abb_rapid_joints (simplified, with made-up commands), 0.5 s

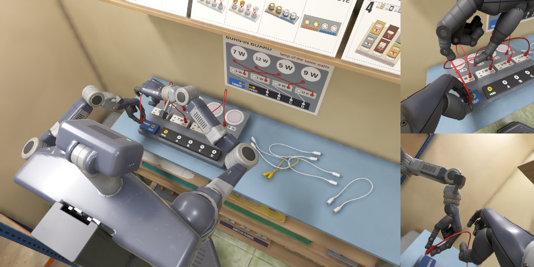R joints -1 72 -63 73 99 -45 -36, 453 249 238, 0 56 -83, 0 83 56, 24, tips 15 20 115, 16 75 117, 7 43 69, -10 40 62, -21 40 56. L joints 88 68 -78 113 84 -74 28, 412 271 136, -15 -43 -89, -99 3 15, 5, tips 15 -35 124, 24 -56 126, 6 -55 125, -10 -41 57, -22 -41 52. Torso joints 525. Base. Camera -112 -419 1202, 44 33 -83, 47 -88 -9
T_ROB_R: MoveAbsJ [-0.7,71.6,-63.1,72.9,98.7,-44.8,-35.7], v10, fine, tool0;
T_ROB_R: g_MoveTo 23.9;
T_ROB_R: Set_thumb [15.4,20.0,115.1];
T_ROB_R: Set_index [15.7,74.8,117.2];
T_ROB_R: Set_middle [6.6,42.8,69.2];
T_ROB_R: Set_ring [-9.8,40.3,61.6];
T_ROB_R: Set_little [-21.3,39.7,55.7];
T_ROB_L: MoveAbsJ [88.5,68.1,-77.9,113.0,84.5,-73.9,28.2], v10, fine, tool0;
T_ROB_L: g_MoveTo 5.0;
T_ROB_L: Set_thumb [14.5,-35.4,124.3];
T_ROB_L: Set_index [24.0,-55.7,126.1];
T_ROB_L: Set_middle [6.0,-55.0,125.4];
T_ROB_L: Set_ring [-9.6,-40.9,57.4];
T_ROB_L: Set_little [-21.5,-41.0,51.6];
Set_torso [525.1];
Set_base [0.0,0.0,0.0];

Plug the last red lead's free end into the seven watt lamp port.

T_ROB_R: MoveAbsJ [-4.1,92.2,-67.0,65.1,99.9,-65.6,-22.1], v200, fine, tool0;
T_ROB_R: g_MoveTo 41.4;
T_ROB_R: Set_thumb [14.5,8.3,116.9];
T_ROB_R: Set_index [15.3,85.5,117.3];
T_ROB_R: Set_middle [6.6,43.7,73.8];
T_ROB_R: Set_ring [-10.0,39.8,66.4];
T_ROB_R: Set_little [-21.2,39.1,59.8];
T_ROB_L: MoveAbsJ [88.4,68.1,-78.0,113.1,84.3,-73.9,28.3], v10, fine, tool0;
T_ROB_L: g_MoveTo 0.0;
T_ROB_L: Set_thumb [16.5,-47.9,120.3];
T_ROB_L: Set_index [22.1,-47.3,123.2];
T_ROB_L: Set_middle [5.8,-49.6,122.8];
T_ROB_L: Set_ring [-10.1,-42.6,55.7];
T_ROB_L: Set_little [-21.4,-41.5,51.0];
